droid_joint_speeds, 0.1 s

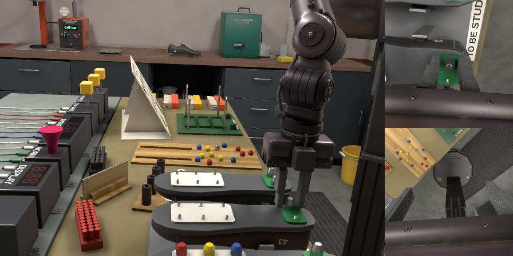R joints 148 11 -101 98 -84 55 174, 377 23 589, 0 0 -100, 0 -100 0, 110. L joints -10 109 -108 89 30 18 42, -40 661 155, 0 0 -100, -79 -61 0, 27. Torso joints 938. Base. Camera -239 1269 487, 54 -78 -32, -81 -58 5

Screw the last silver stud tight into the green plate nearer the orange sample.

[0.00, 0.01, 0.00, 0.00, 0.00, 0.00, 0.00, 0.00, -0.02, 0.15, -0.02, 0.11, 0.03, 0.05, -0.02, 0.75, 0.000, 0.000, 0.000, 0.00]
